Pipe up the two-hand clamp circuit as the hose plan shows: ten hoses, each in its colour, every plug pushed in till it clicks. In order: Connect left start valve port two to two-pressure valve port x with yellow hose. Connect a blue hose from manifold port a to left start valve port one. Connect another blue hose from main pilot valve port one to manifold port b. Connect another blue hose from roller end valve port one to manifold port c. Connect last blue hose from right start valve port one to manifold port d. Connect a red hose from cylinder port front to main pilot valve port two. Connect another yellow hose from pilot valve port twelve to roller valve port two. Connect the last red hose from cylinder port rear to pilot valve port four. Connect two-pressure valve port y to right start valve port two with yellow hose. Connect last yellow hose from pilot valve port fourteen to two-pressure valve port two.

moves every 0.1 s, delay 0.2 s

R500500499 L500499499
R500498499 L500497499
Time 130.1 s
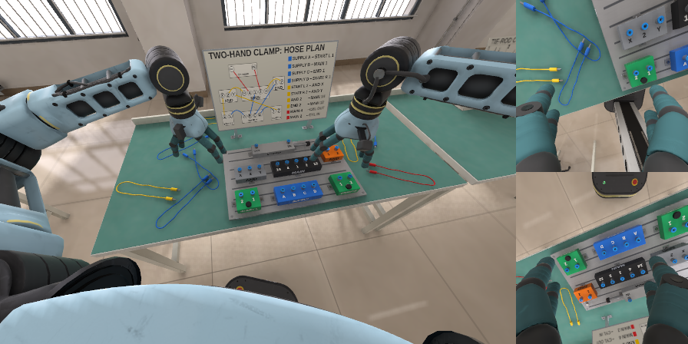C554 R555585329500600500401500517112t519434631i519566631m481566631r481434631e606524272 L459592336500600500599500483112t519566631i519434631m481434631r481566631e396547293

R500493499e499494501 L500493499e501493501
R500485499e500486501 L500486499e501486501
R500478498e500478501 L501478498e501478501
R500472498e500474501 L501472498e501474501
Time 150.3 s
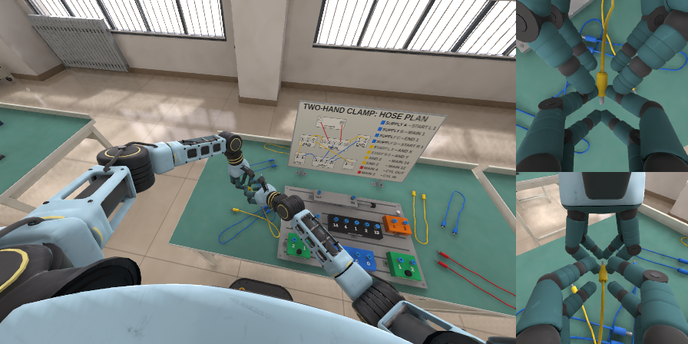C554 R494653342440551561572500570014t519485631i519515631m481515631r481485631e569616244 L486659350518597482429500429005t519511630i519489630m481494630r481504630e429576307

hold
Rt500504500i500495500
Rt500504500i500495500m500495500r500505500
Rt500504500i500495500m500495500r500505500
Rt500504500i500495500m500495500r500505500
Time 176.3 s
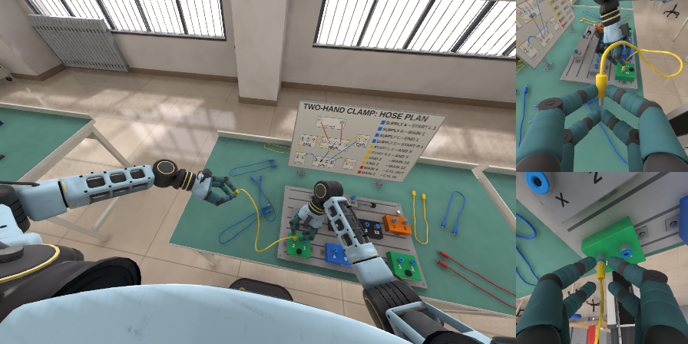C554 R543667303472590466577500436013t519485631i519515631m481515631r481485631e575614247 L477634324585553497497500400005t519510630i519488630m481494630r481504630e386568275

R507448514509478495500e523484524
R506447515513466493500e536475532 L502499499
R505451515514458493500e539469535 L509498499500500502500
R505455514514454495500e535466534 L519496500500500504500
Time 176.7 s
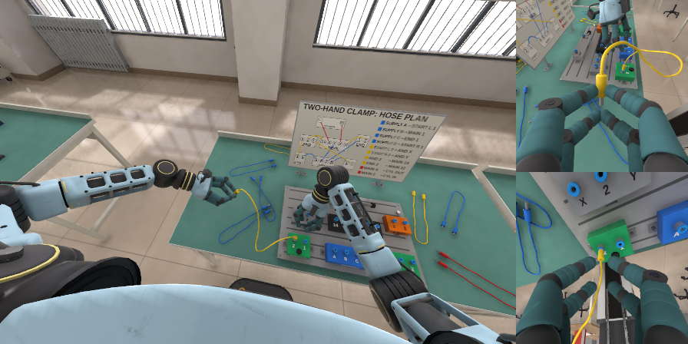C554 R545650308485595471590501456013t519485631i519515631m481515631r481485631e582610254 L478634324585553497497500400005t519510630i519488630m481494630r481504630e386568275

R505459513513453498500e535461530 L533493500501501507500
R506460512513452501500e539455526 L546491501501501510500
R507461511514452503500e542449521 L559488501501501513500
R509462510514453505500e541448512 L568486502501501514500
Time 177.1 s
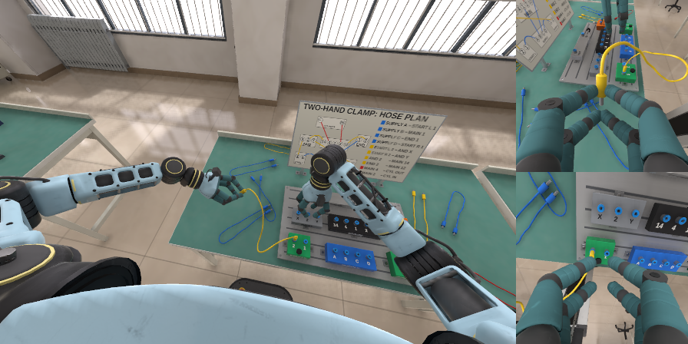C554 R547633315503599488598500520013t519485631i519515631m481515631r481485631e595596265 L490632324580560496496499400005t519510630i519488630m481494630r481504630e390570281

R510463509515454509500e538457499 L572485503502501515500t500484492i499527484
R511463509516455512500 L574485503502501516500i499527484
R513464509517456517500 L573485502502501516500i499527484e571492549
R516466509517458521500e530487467 L572485502502501515500i499527484e577489542
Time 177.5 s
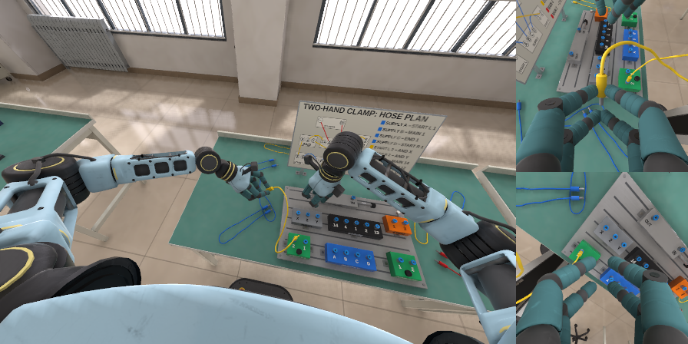C554 R550621318496600505576500565013t519485631i519515631m481515631r481485631e609581266 L512628326569572495494499400005t519510630i519488630m481494630r481504630e406570298

R519469511516462526500e527492462 L565487501502501514500i499527484e575488531
R520473512515466530500 L556489501502500512500i499527484e568489521
R520476513513471532500 L542491500501500509500i499527484
R518480512511475531500 L528494500501500506500i499527484
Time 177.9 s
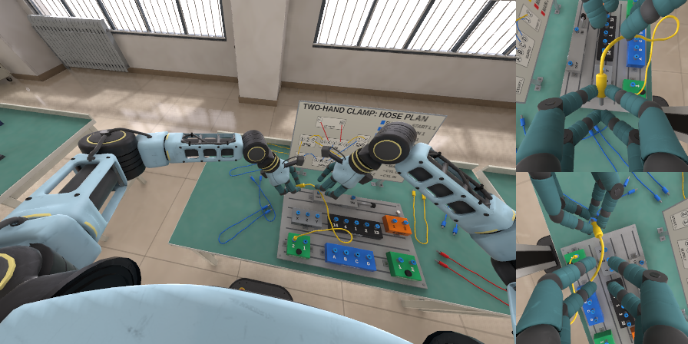C554 R555609323457589513532501595013t519485631i519515631m481515631r481485631e618577254 L537623328553585496492500400005t519510630i519488630m481494630r481504630e431566312

R514484511507481525500 L514496500i499527484
R509489508504487518500 Li499527484
R503494504502493510500 Li499527484
Li499527484
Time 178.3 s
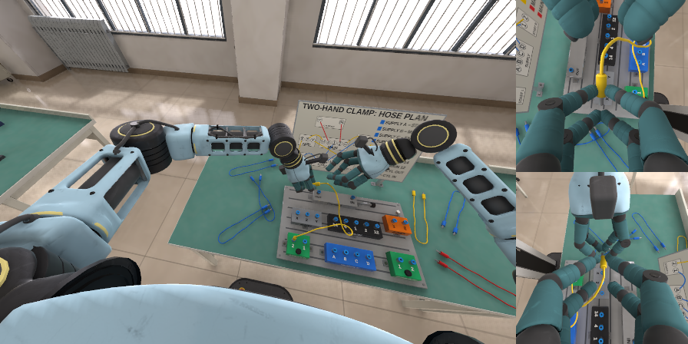C554 R559603326432573507510500599013t519485631i519515631m481515631r481485631e619578251 L543622328550587496492500400005t519510630i519488630m481494630r481504630e441565313

Li499527484
Li499527484
Li499527484
R499500499 Li499527484
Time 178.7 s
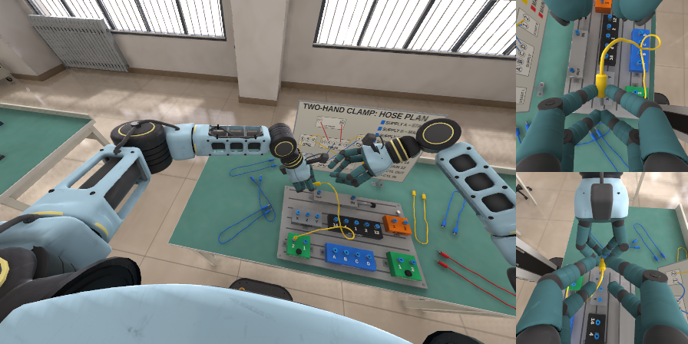C554 R560603327429570506508500600013t519485631i519515631m481515631r481485631e619579251 L543622328550587496492500400005t519510630i519488630m481494630r481504630e441565313

Li498527484
R498500499 L497500499i498527484
R497500499 L496500500i498527484
R497500499 Li498527484
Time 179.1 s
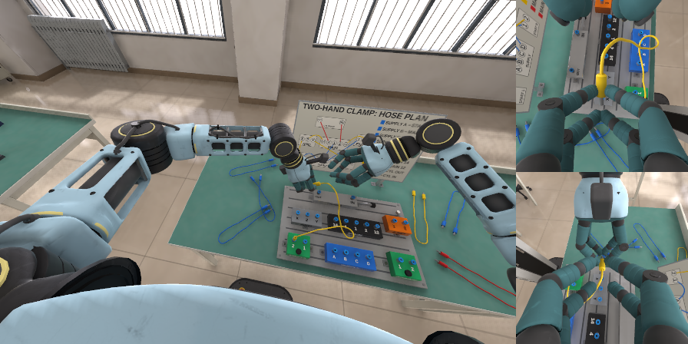C554 R560603327429570506508500600013t519485631i519515631m481515631r481485631e619579251 L543622328550587496492500400005t519510630i519488630m481494630r481504630e441565313

Li498527484
Li498527484
Li498527484
Li498527484
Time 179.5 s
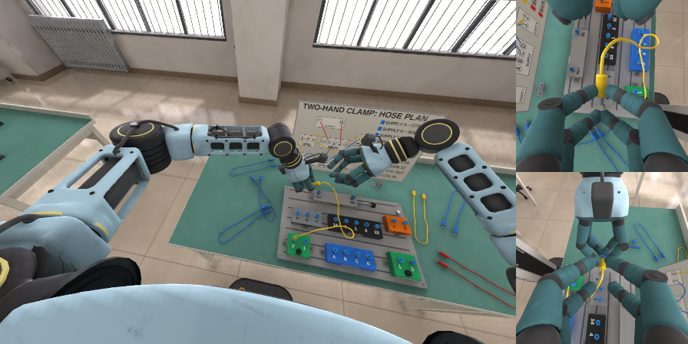C554 R559603327429570506508500600013t519485631i519515631m481515631r481485631e619579251 L542622328550587496492500400005t519510630i519488630m481494630r481504630e441565313

Li498527484
Li498527484
Li498527484
Li498527484
Li498527484
Li498527484
R497502499 Li498527484
R492509499 Li498527484
R486516500500500499500 Li498527484
R482521500 Li498527484
R481522500 Li498527484
R484520500 Li498527484
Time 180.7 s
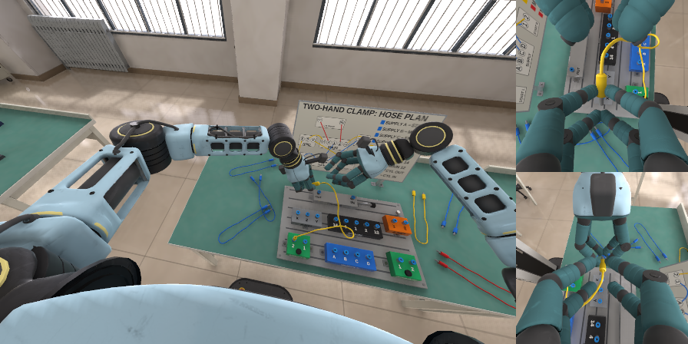C554 R556608327430571506508500600013t519485631i519515631m481515631r481485631e617581251 L542622328550587496492500400005t519510630i519488630m481494630r481504630e441565313

R488514500 Li498527485
R493508500 Li498527485
Li498527485
Li498527484
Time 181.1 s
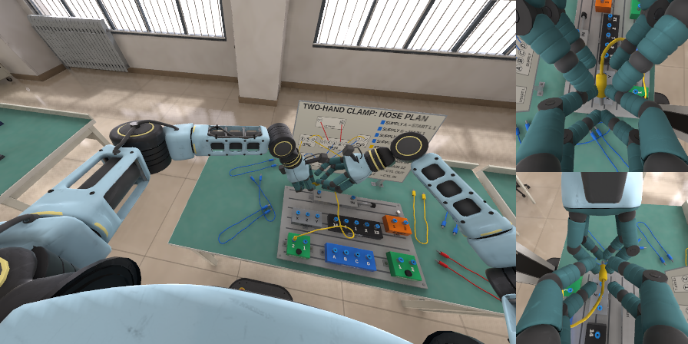C554 R552614327430571506508500600013t519485631i519515631m481515631r481485631e615584252 L542622328550587496492500400005t519510630i519488630m481494630r481504630e441565313

Rt500505500i500494500m500496500r500506500 Li498527484
Li498527484
R499499498500499500500t500505500i500494500m500496500r500506500 Li498527484
Rt500505500i500494499m500496500r500506499 Li498527484
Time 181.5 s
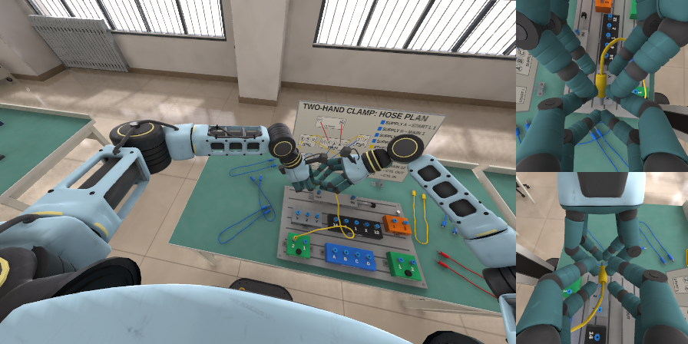C554 R551614328430571506508500600007t519489631i519511631m481513631r481489631e615584252 L542622328550587496492500400005t519510630i519488630m481494630r481504630e441565313

Rt500505500i500494500m500496500r500506500 Li498527484
Rt500505500i500495500m500496500r500506500 Li498527484
Rt500505500i500495500m500495500r500506500 Li498527484
Rt500506499i500493499m500494499r500507499 Li498527484
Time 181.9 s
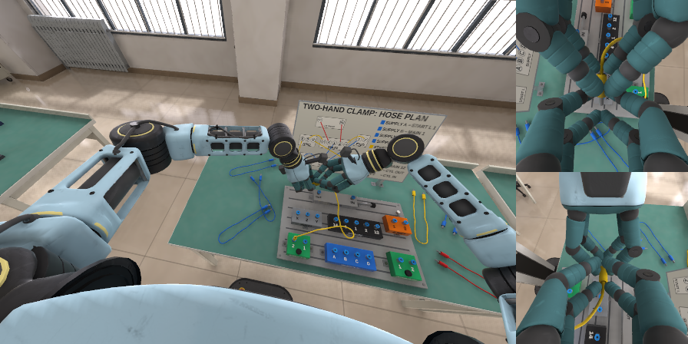C554 R551614327429571505507500600000t519493631i519507631m481511631r481493632e615584252 L542622328550587496492500400005t519510630i519488630m481494630r481504630e441565313

Rt500506499m500493499r500503499 Li498527484
Rt500508496i500488494m500489495r500513494 Li498527484
Rt500519489i500471482m500472484r500529482 Li498527484
Rt500530479i500457464m500458467r500544464 Li498527484
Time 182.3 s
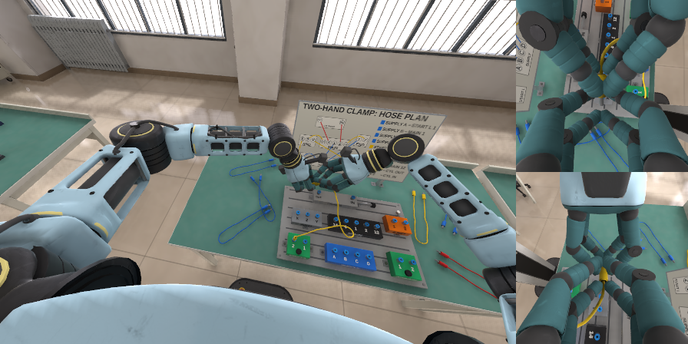C554 R552614327430571505507500600000t519495632i519507633m481510633r481493633e615584252 L542622328550587496492500400005t519510630i519488630m481494630r481504630e441565313

Rt500534473i500453453m500452456r500548452 Li498527484
Li498527484
Rm500453456 Li498527484
Li498527484
